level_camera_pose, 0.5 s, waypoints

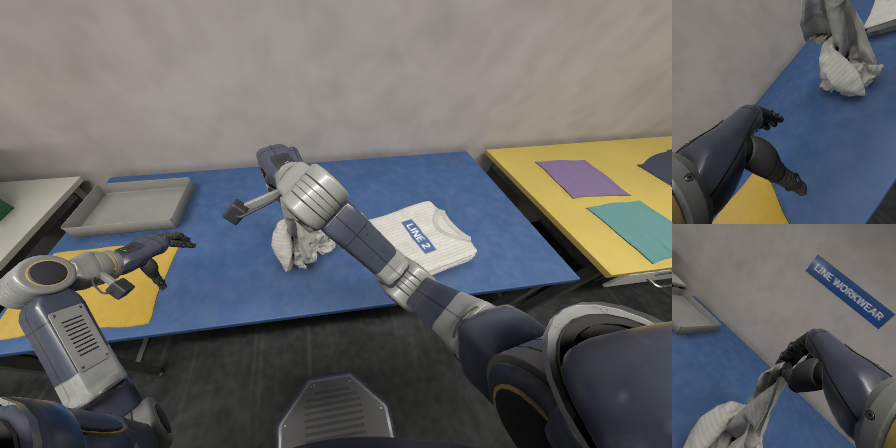R -140 322 391, -26 85 46, -40 -53 74, 0, tips 11 52 119, 21 58 126, 3 61 126, -12 53 122, -27 55 109. L -413 515 293, 5 98 17, -29 18 -94, 96, tips 15 12 123, 21 -106 124, 4 -106 125, -13 -107 122, -28 -104 102. Base. Head -8 50. Camera 717, 0 77 64, 100 0 0
R465580348474585546460447574000t500500500i500500500m500500500r500500500l500500500 L397629323505598517471518406096t500500500i500500500m500500500r500500500l500500500 B500500500 E500500

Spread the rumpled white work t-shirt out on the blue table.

R462559352466574558464432564000t509527482i498475488m502487494r500499500 L397629323505598517471517406096
